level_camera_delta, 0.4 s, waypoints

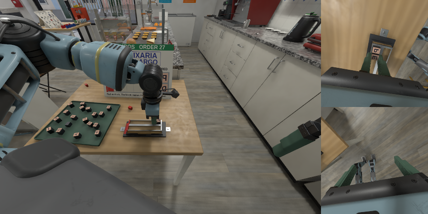R 308 225 70, 0 100 0, 91 0 -41, 110. L -28 382 299, 0 100 1, -1 1 -100, 19. Base. Camera 439, 0 71 70, 100 0 0

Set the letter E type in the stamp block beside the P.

R500500500 L502506500500500500494 B500500500
